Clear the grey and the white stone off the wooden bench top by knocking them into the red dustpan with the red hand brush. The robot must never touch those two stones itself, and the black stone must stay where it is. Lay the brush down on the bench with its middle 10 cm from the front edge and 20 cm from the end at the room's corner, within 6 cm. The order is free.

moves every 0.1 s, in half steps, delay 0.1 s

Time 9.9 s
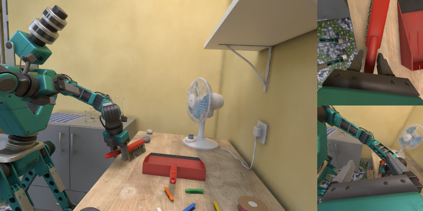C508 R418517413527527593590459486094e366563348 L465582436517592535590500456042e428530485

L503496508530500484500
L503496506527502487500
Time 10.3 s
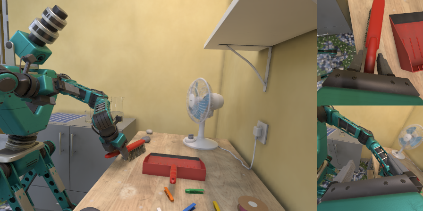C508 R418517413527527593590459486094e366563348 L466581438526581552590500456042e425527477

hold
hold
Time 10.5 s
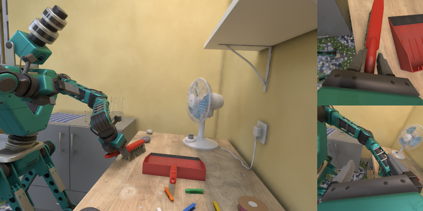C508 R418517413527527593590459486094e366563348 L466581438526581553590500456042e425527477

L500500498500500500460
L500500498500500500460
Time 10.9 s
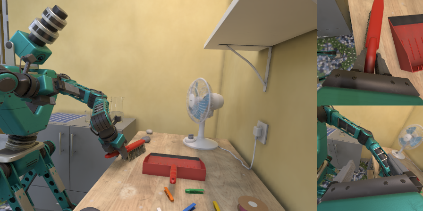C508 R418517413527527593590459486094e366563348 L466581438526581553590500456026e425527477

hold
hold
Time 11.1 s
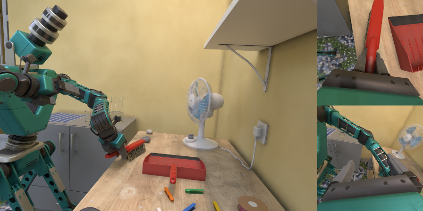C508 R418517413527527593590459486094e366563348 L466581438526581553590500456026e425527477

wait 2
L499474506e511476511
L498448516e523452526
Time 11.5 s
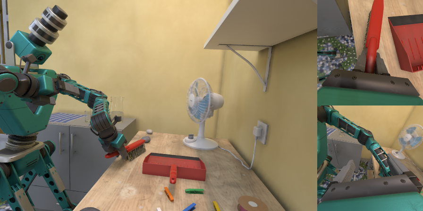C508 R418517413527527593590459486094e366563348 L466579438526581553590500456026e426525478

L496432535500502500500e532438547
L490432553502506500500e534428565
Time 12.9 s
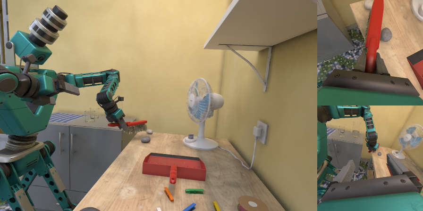C508 R418517414527527593590459486094e366564348 L455566499538582544576500435026e426496544

L496500521
hold
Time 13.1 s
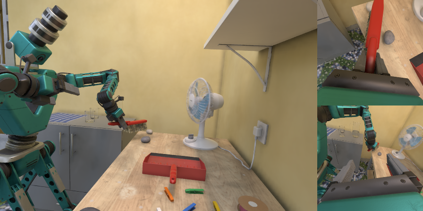C508 R418517413527527593590459486094e366564348 L455567502538582544575500434026e424496546

L500498500
L500498500502500498500
hold
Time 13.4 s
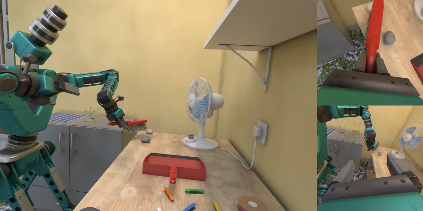C508 R418517413527527593590459486094e366564348 L455567502538581544575500434026e424496546

hold
L505528493e510508485
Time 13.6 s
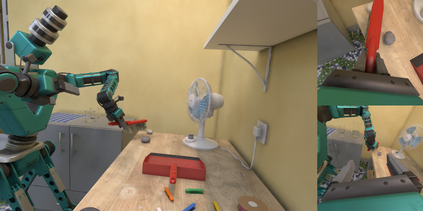C508 R418517413527527593590459486094e366564348 L455567502539581544575500434026e424496546

L515554486e519522472
L529556474e524530461
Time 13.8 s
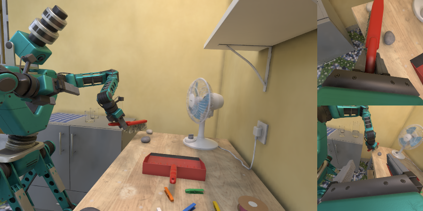C508 R418517413527527593590459486094e366563348 L456571501538581544575500434026e427498543

L540542463e525526451
L549522452
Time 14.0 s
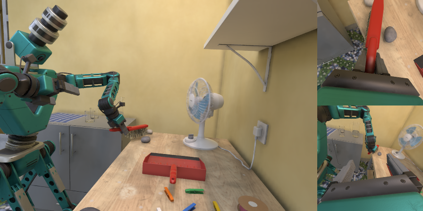C508 R418517413527527593590459486094e365563348 L459577498538581544576500434026e429501538

L556506447
L560498447
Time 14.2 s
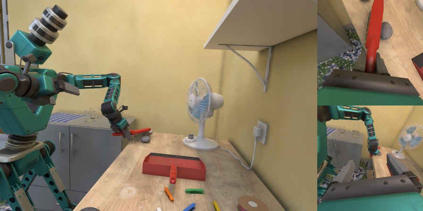C508 R418517413527527593590459486094e365563348 L465579493538581544576500435026e432503532

L560498445
L560496447
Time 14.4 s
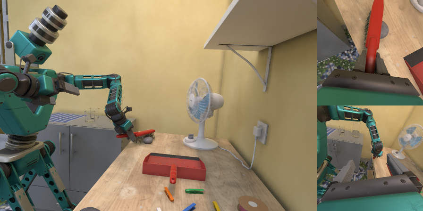C508 R418517413527527593590459486094e365563348 L472579487538581544576500435026e433504525

L558496447502502498500
L557498451502506498500
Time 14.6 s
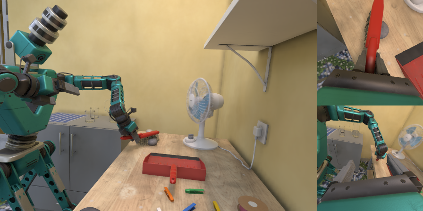C508 R418517413527527593590459486094e365563348 L479579481538581544576500435026e435506518

L553498456502512498500
L544498465500520498500
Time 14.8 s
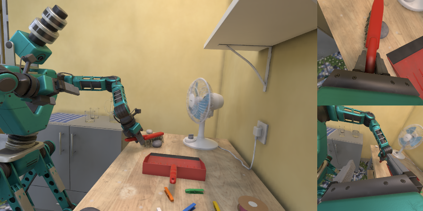C508 R418517413527527593590459486094e365563348 L485579476539581544574501433026e435508513

L533496474500526498500
L528496479500528498500
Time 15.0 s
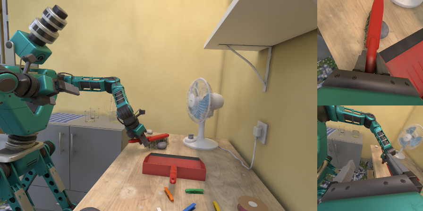C508 R418517413527527593590459486094e365563348 L490579472543581540568501426026e435508512

L527498475502528498500
L525498473502528498500
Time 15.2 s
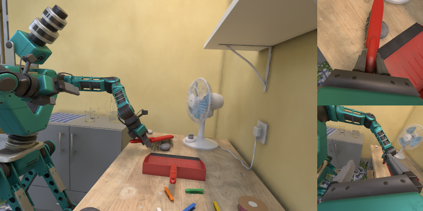C508 R418517413527527593590459486094e365563348 L493579470547581535559500419026e435508511

L523498473500528498500
L523498473500526498500
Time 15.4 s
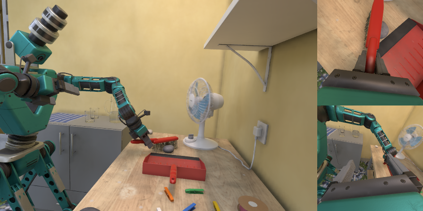C508 R418517413527527593590459486094e365563348 L495579467550581530550501413026e435508511

L521498471500526498500
L518498468500528498500
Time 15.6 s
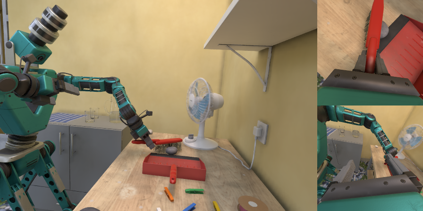C508 R418517413527527593590459486094e365563348 L498579464553581525541500409026e435508510

L516498468500528498500
L516498466500528498500e499494492
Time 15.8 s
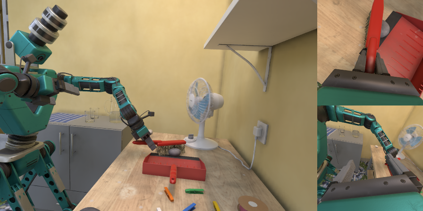C508 R418517413527527593590459486094e365563348 L500579460556581518531500405026e435509510

L514498466500528498500
L512498464500528498500
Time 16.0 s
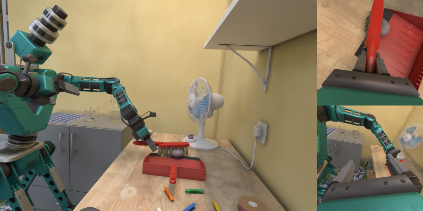C508 R418517413527527593590459486094e365563348 L502579456557581512521500402026e435508509

L510498469500526498500
L507492477500520498500
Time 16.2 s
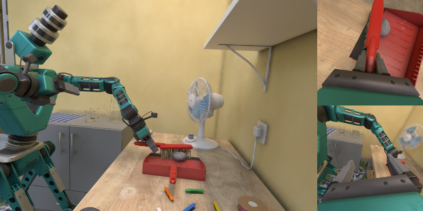C508 R418517413527527593590459486094e366563348 L503579452559581506510500400026e435509508

L503480490500514498500
L501452510
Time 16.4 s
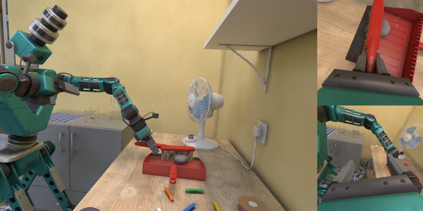C508 R418517413527527593590459486094e366563348 L504578450559581502503500400026e435508509

L496432533
L483442562500494500500
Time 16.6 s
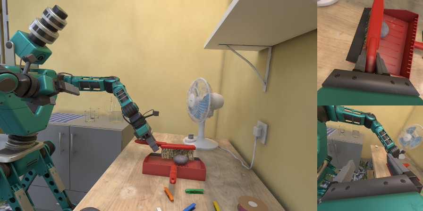C508 R418517413527527593590459486094e366563348 L504572452559581500501500400026e435503514

L470464586500490500500
L461484599500490500500
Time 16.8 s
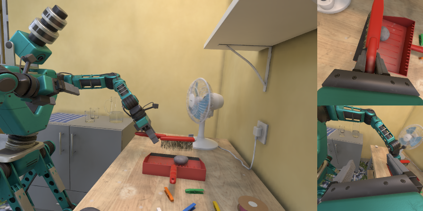C508 R418517413527527593590459486094e365563348 L501566460559581502504500400026e433499523

L458498604500488500500e474480592
L458502604502488500500e470486586
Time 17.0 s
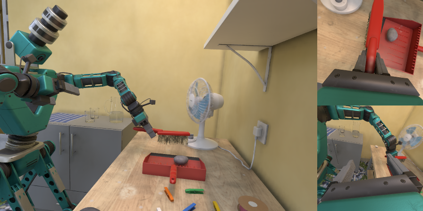C508 R418517413527527593590459486094e365563348 L496565471559581504507499400026e430497533

L458502604502488500500e464488585
L456502604500488500500
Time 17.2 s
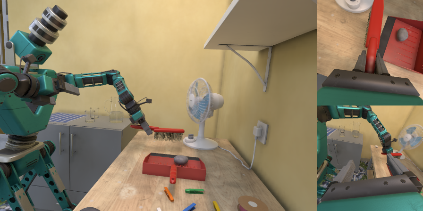C508 R418517413526527593590459486094e366564348 L492565482558581507512500401026e426496543

L456502604500488498500
L456502604502486498500
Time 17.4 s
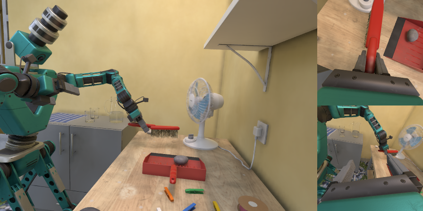C508 R418517413526527593590459486094e366563348 L487565494558581509516499401026e421496553

L458502604502486500500
L457502602500488500500e434506572
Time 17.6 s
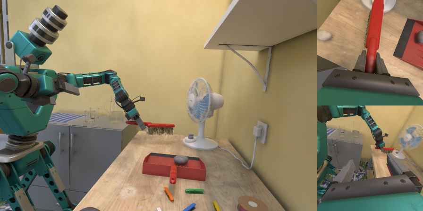C508 R418517413526527593590459486094e366563348 L482565505558581512521500402026e414497561

L457502602500488500500
L455500602500488500500
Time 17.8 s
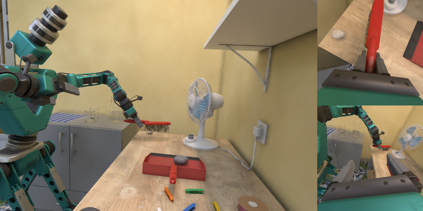C508 R418517413526527593590459486094e366563348 L477566516557581514525499403026e406498569

L457500602502488500500
L457500602502488500500
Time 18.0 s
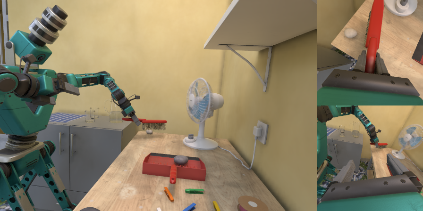C508 R418517413526527593590459486094e365563348 L472566528556581517530499404026e396502576

L457500602502490498500
L459500597502490498500
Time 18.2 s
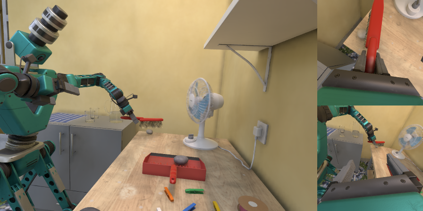C508 R418517413526527593590459486094e365563348 L467566539555581519534500406026e384506582

L462500587500490500500
L472500568500492500500
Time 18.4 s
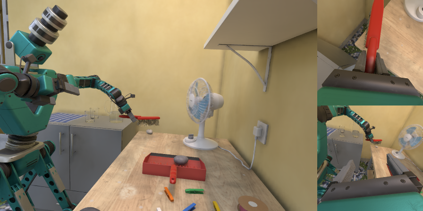C508 R418517413526527593590459486094e365563348 L462566550555581521537500407026e374510585

L481498546502494498500
L491498523
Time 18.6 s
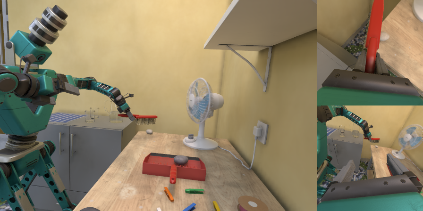C508 R418517413526527593590459486094e366563348 L459567556554581523539499408026e369512586

L497498506
hold
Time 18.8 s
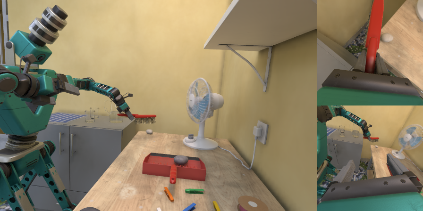C508 R418517413527527593590459486094e366563348 L458567558554581523540500408026e368513586

hold
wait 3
L502498500
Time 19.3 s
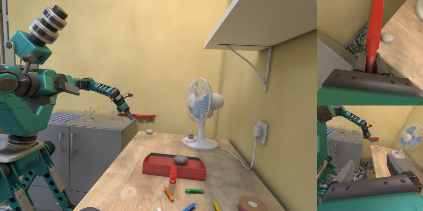C508 R418517413527527593590459486094e366563348 L459567558554581523540500408026e368512586

hold
hold
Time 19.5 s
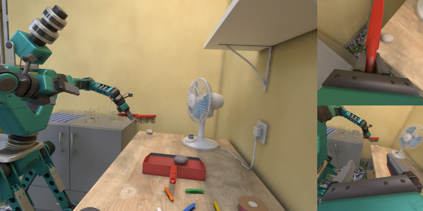C508 R418517413527527593590459486094e366563348 L459566558554581523540500408026e368512586

hold
L503524492
L506552483
